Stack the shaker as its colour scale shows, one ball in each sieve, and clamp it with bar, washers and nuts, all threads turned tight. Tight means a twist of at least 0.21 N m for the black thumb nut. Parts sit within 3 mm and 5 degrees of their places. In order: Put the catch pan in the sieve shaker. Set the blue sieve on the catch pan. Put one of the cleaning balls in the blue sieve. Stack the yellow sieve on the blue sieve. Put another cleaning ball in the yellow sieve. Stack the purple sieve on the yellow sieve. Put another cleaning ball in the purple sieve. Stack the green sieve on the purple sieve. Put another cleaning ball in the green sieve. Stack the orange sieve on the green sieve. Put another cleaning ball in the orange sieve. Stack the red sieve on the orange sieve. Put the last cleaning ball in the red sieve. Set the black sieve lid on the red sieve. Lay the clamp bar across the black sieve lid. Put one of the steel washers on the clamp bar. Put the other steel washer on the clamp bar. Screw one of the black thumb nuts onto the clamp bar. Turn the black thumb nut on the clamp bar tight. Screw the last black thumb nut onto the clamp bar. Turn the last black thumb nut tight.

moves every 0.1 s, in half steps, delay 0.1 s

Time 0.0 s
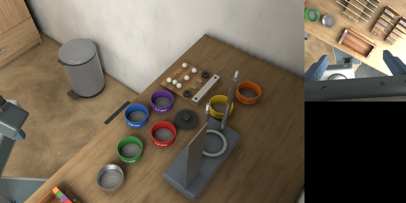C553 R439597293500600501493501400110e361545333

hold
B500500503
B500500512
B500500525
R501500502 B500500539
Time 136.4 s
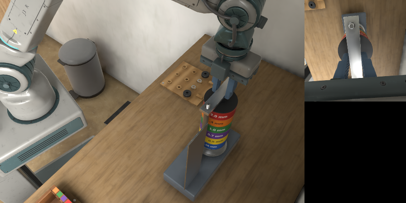C553 R531635358500600500576500435023e450564390

R500508500
hold
hold
R500502500500500500513
hold
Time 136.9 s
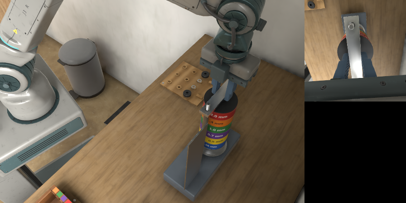C553 R531636357500600500576500435023e450564390

hold
hold
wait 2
R498482501
R495466504
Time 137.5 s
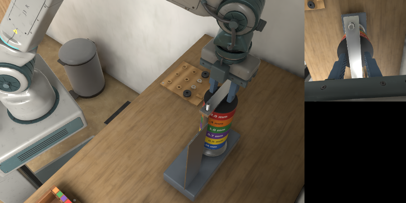C553 R531636358500600500576500435036e450564390

R479466516
R463478534500502500487
R447498556498510501500
R443518574500524500500
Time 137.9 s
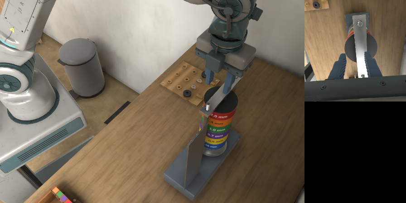C553 R525630362500600500575500434023e442558393

R461546581500540500500
R483568579500552500500
R503582576500556500500
R507584575500558500500
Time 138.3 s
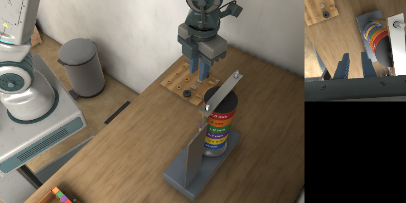C553 R519641379500600500552500415023e438556401

R508584572500558500500
R509584574500558500500e530530555
R509584574500560500500e532536558
R509584574500560500500e531540560
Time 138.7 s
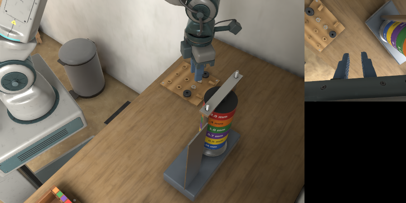C553 R520659394500600499512499401023e444562412

R509584571502558499500e531542557
R509584571502558499500
R508586572502558499500
R508586572500558500500
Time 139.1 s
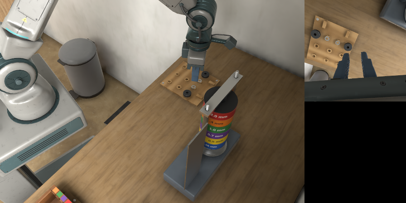C553 R522677409500600500469500405023e450572424

R507584558500554500500
R506578541500546500500
R503560520502528499500
R500542510502512499500
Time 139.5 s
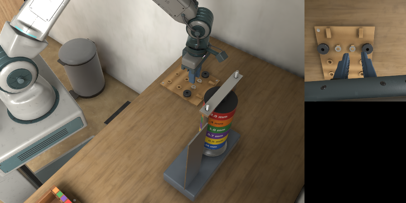C553 R523694420500600500438499422023e455583433

R500524503
R500514500
hold
hold
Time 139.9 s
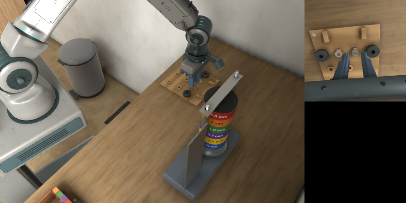C553 R523699421500600500435500424023e457585433

hold
hold
R500512500
R500526500
R500528500
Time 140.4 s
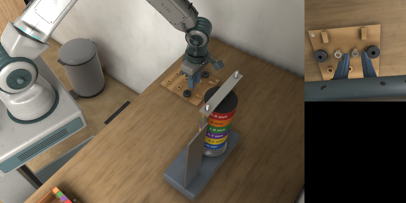C553 R523701421500600500436500424023e458586433

R500520500
R500508500
hold
hold
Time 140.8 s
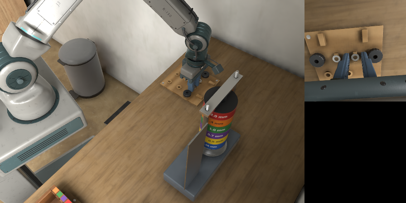C553 R523704421500600500436500424023e459587433

R500500500500500500487
hold
hold
hold
hold
R500500500500500500495
R500500500500500500504
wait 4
R499480498
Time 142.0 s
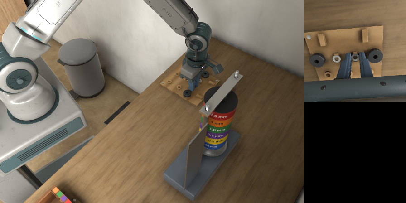C553 R523704421500600500436500424015e459587433

R499454498
R500424497
R502404496e462458497
R504392489
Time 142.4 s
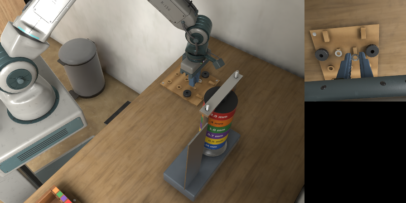C553 R523692420500600500436500423015e453580432

R507390480
R510392464
R516398452
R519406443
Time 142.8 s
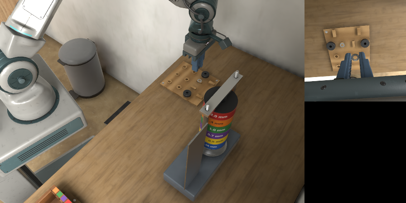C553 R525670415500600501436501423015e447571427

R523412432
R525418425
R526424419
R528426418
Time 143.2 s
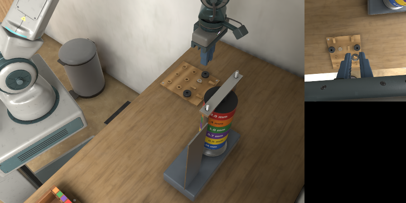C553 R530651401500600501436500423015e448568418

R526424419
R527424421
R527426421
R525432425
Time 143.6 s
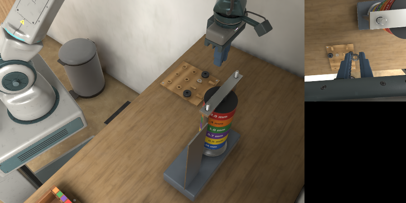C553 R536635384500600501436500423015e453569408

R522440433
R515454451
R511470469
R507484482
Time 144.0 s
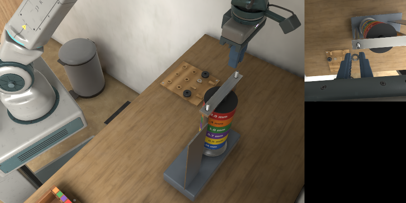C553 R540624371500600501436500423015e458571400

R503492490
R502496496
hold
hold
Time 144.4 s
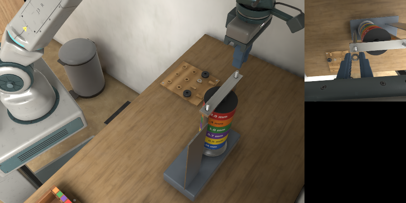C553 R541622369500600501436500423015e459572398

hold
hold
R500514500e501502512
R500528500
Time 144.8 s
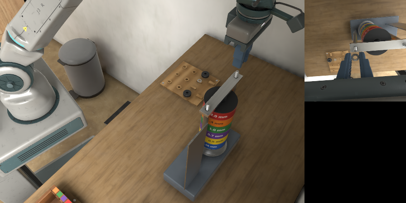C553 R541623369500600501436501423015e459572399

R500534500
R500530500
R500522500
R501516502
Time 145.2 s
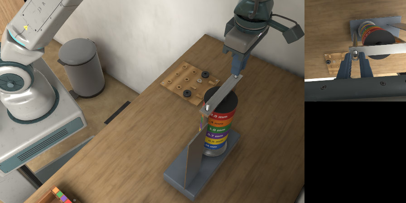C553 R541629369500600501436500423015e459573401

R500510500
R500504500
hold
hold
R500508500
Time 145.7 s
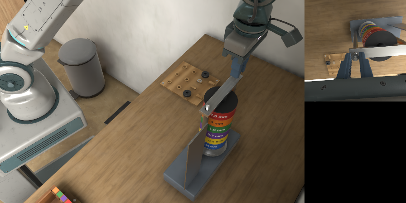C553 R541630369500600500436500423015e459573401

R500518500
R500520500
R500514500
hold
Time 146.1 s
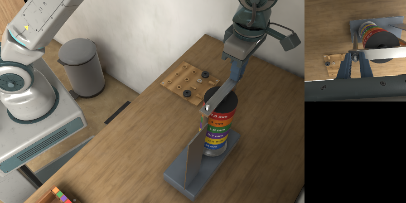C553 R541633369500600501436500423015e460573402

hold
R500502500498500501510
R500502500498500501507
R500502500500500500500
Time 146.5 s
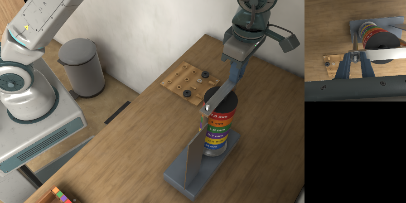C553 R541634369500600500436500423025e460573402

hold
hold
hold
hold
R500482500
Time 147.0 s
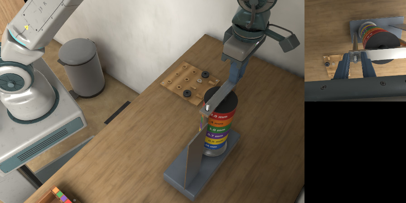C553 R541634369500600500436500423022e460573402

R497462502
R483456513
R466468528
R448488553
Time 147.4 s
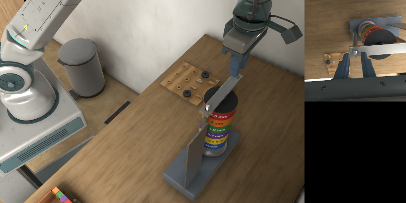C553 R539627371500600500436500423022e455569403

R440512569
R453542577
R475570575
R495586572e497512545
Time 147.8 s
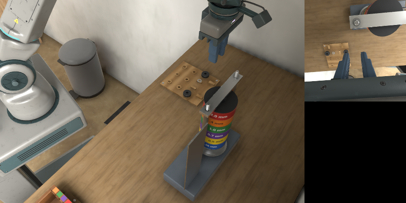C553 R528632385500600500436500423022e445563411

R503590569
R504592568
R503592566
R503590566
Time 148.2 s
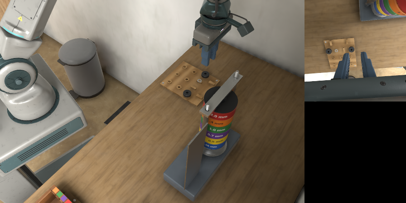C553 R528651400500600500436500423022e447568420

R503592569
R503592569
R504590568
R503590566
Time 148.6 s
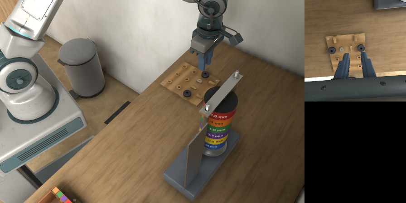C553 R529671414500600500436500423022e451576428

R503592563
R502590552e521550537
R502582539
R501564522
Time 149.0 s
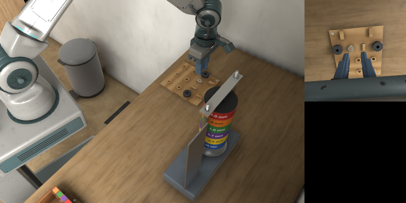C553 R529690426500600500436499424022e456586435

R502542509
R500524500
R498514501
R500506500
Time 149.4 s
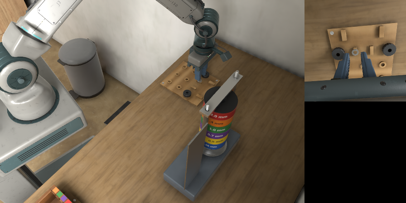C553 R529698428500600500436500424022e458589436

hold
hold
hold
R500512500
R500526500
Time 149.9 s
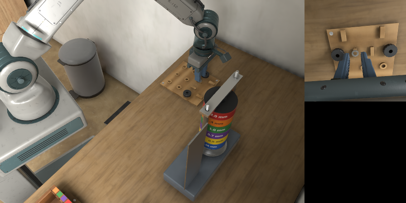C553 R530699428500600500436500423022e459590436

R500528500
R500520500
hold
hold
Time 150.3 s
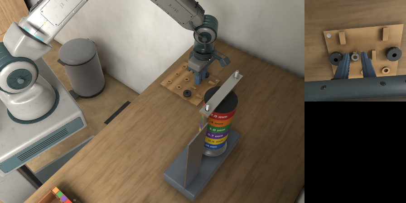C553 R530704428500600500436500423022e460592437

hold
R500500500500500500488
hold
hold
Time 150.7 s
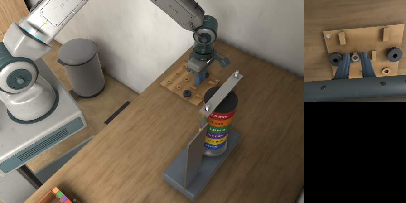C553 R530704428500600500436500423015e460592437

hold
hold
R500500500500500500495
R500500500500500500504
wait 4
R500480500
R499458498
R499430488
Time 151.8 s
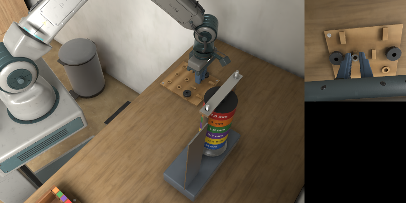C553 R530700428500600500436500424015e459590436

R497412477
R499404460
R498406446e476454473
R498410436
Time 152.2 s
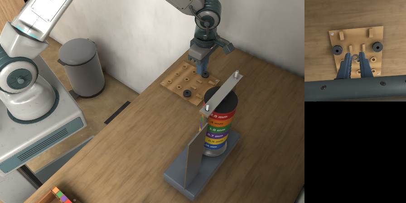C553 R529681420500600500436500423015e453579431

R496412435
R496414432
R495416428
R494420424
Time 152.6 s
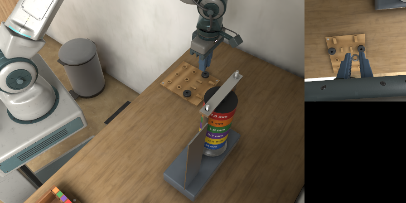C553 R529662406500600500436500423015e449571423

R492424421
R492430418
R491434413
R489440410
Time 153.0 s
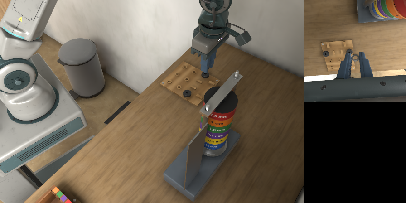C553 R527647389500600500436500423015e446565414

R486442407
R486444407
R486446407
R486446407
